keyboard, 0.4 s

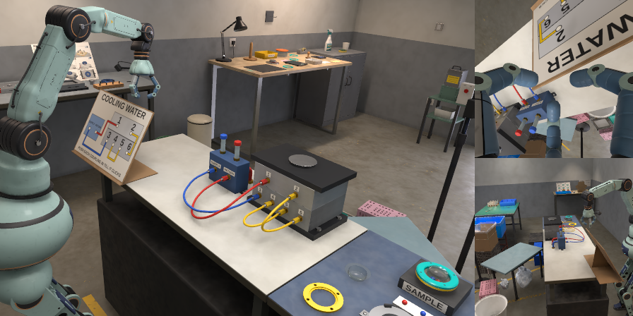R -354 445 1544, 2 98 -21, 36 19 91, 41, tips 0 -28 133, 25 14 133, -25 14 133. Base. Camera 1612, 3 40 91, 100 -7 0

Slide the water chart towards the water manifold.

> a51 f14 w77 i9 e15 l2
